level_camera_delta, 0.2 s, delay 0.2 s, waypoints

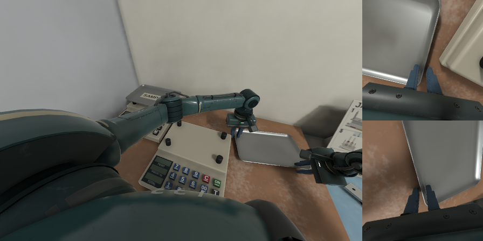R 476 473 214, 5 94 34, 14 -35 93, 18. L 268 469 380, 7 100 -3, -99 7 14, 18. Base. Camera 495, 0 70 72, 100 0 0

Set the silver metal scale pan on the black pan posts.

R500500500500500500482 L500501500500500499482 B500500500
